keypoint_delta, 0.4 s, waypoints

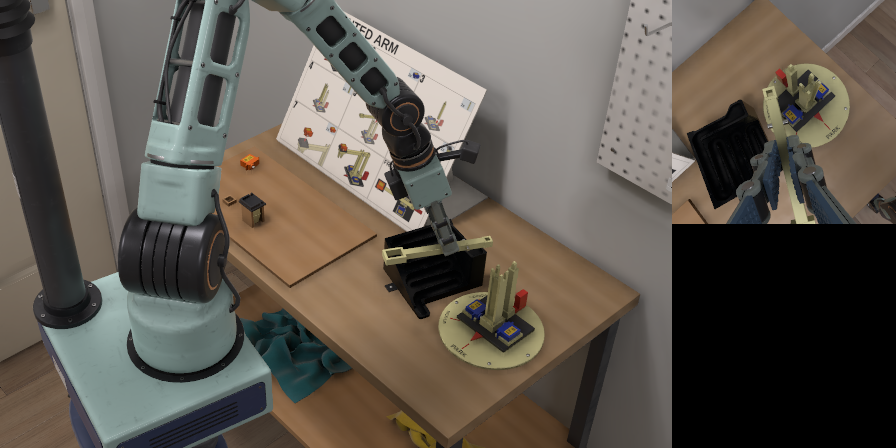R 177 1035 1194, 33 94 7, 22 -1 -98, 11. Base. Camera 1211, 0 64 77, 100 0 0

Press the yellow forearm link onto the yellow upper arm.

R536494461483500514491501540 B500500500
